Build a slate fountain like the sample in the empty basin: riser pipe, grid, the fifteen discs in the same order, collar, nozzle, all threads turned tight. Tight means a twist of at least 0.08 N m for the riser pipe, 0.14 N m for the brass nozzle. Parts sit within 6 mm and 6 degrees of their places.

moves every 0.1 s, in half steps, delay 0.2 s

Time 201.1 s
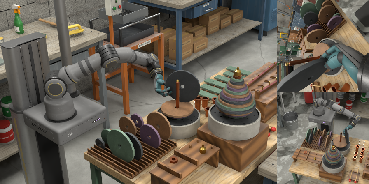C528 R528735683571495429458577452000t490539598i517536600m501549606e460687677

R498498498506506499500t524523492i500495497m503487493e497498508
R500498498512512497500t524519495i500497499m503488495
R500498498516514498500t523516497i500499500m502489495e497498510
R498498498516514498500t522513499i500500501m500490496
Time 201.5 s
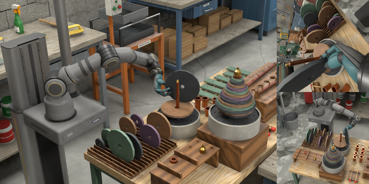C528 R528735683569496428457578454000t491539598i516536600m503549606e459687677

R498498496510510497500t521511499
Rt521511500i500499500m499491496
Rt520510500
R500500498500502500500
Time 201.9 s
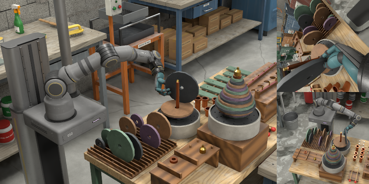C528 R528735683564501423456582464000t493539599i517539603m505549607e459687678

Rt518511499i500498498m499492496
Ri500497498
Rt516512498m500493497
hold
